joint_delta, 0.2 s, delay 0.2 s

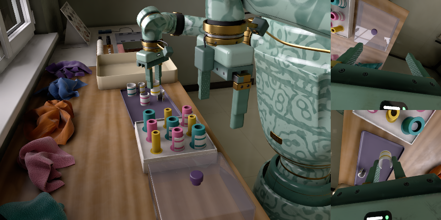R joints 108 52 -78 110 -131 129 -108, 505 -248 167, 0 -1 -100, 86 51 -1, 31. L joints 141 41 -99 91 163 -130 98, 528 229 309, 0 0 -100, 0 100 0, 110. Torso joints 183. Base. Camera 774 638 552, -29 -83 -47, -94 34 -2

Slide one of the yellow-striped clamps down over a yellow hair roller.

R506383495526529477342496 L500501500501500500500500 B500500500
